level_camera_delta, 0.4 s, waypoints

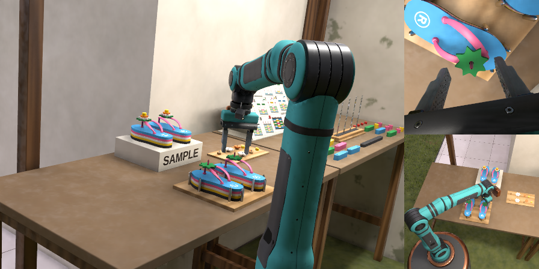R 151 412 1485, 0 100 0, -99 0 -12, 63. Camera 526, 3 25 97, 99 -11 0

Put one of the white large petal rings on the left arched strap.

R516484579500476500497
